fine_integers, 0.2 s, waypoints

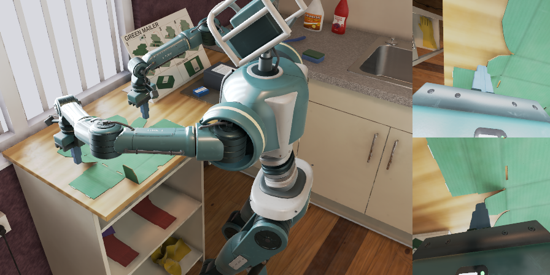R 519 -119 946, -1 -4 -100, 21 98 -4, 0. L 594 207 945, 1 4 -100, -21 -98 -4, 0. Base. Camera -248 1047 1832, 33 -74 -59, -92 -40 -1
51922,-11917,94568,-3380,-31168,698,0,59369,20700,94475,-30859,3331,-62,0,0,0,0

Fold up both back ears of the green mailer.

51648,-13146,93249,-3368,-31171,611,0,59634,21878,93036,-30924,3343,-45,0,8,2,0
